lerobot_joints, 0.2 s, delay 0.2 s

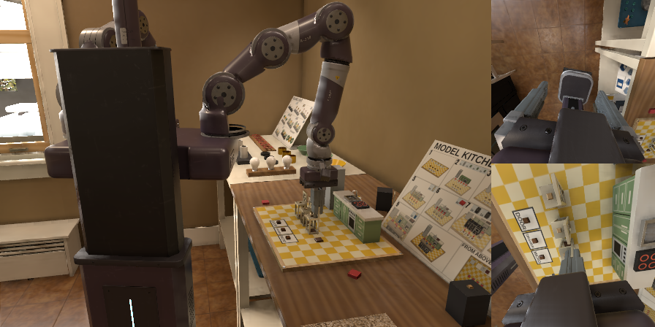R joints 83 49 8 134 -1 -11 -96, 94 -442 84, 0 0 -100, 25 -97 0, 3. L joints -13 37 17 98 0 28 13, 452 98 163, 0 0 -100, 0 -100 0, 94. Torso joints 814. Base. Camera -847 -325 493, 96 9 -28, 8 -100 -2
{"right_j1.pos": 82.6, "right_j2.pos": 48.6, "right_j3.pos": 8.2, "right_j4.pos": 133.9, "right_j5.pos": -1.0, "right_j6.pos": -10.7, "right_j7.pos": -96.2, "right_grip.pos": 4, "left_j1.pos": -12.9, "left_j2.pos": 37.0, "left_j3.pos": 17.0, "left_j4.pos": 98.1, "left_j5.pos": -0.1, "left_j6.pos": 28.0, "left_j7.pos": 12.9, "left_grip.pos": 100, "t1.pos": 814.5, "forward.pos": 0.0, "left.pos": 0.0, "turn_left.pos": 0.0}

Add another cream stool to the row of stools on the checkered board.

{"right_j1.pos": 83.1, "right_j2.pos": 48.8, "right_j3.pos": 8.3, "right_j4.pos": 134.0, "right_j5.pos": -3.4, "right_j6.pos": -11.1, "right_j7.pos": -94.3, "right_grip.pos": 17, "left_j1.pos": -12.9, "left_j2.pos": 37.0, "left_j3.pos": 17.0, "left_j4.pos": 98.1, "left_j5.pos": -0.1, "left_j6.pos": 28.0, "left_j7.pos": 12.9, "left_grip.pos": 100, "t1.pos": 814.4, "forward.pos": 0.0, "left.pos": 0.0, "turn_left.pos": 0.0}
